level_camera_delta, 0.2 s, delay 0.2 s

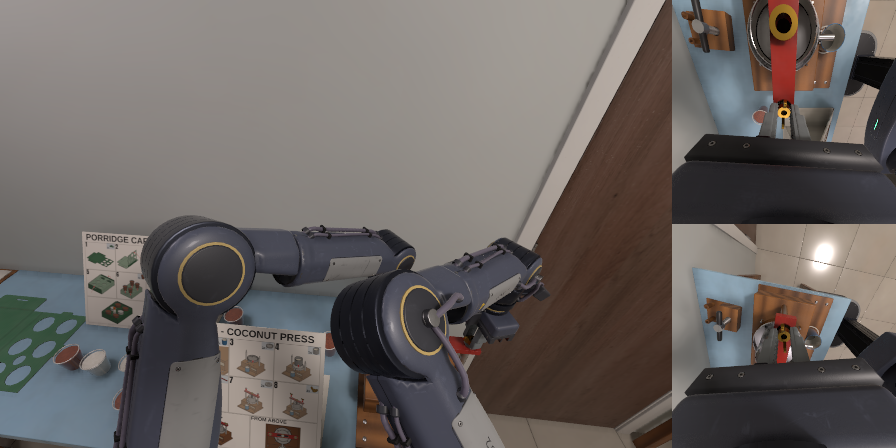R 294 559 350, 0 100 1, 16 1 -99, 17. L 95 559 372, 1 100 0, -20 0 -98, 17. Base. Camera 802, 0 59 81, 100 0 0

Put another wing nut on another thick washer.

R499500500500500500536 L499500501500499500536 B500500500
